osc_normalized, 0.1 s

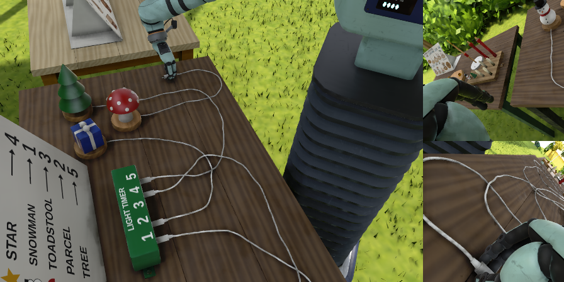R -19 -626 12, 0 0 -100, 65 76 0, 8, tips 13 29 104, 20 49 106, 5 50 105. L 392 208 309, 0 0 -100, -100 0 0, 81, tips 13 10 103, 18 -89 104, 3 -90 105. Base. Camera 855 -113 777, -63 -25 -74, -40 92 3

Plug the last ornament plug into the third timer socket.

[0.010, 0.003, 0.041, 0.000, 0.000, 0.000, 1.00, -0.005, -0.006, -0.004, 0.000, 0.000, 0.000, 0.000, 0.000, 0.000, 0.000, 0.000, 0.000, 0.000, 0.000, 0.000, -1.00, 0.000, 0.000, 0.000, 0.000, 0.000, 0.000, 0.000, 0.000, 0.000, 0.000, 0.000, 0.000]
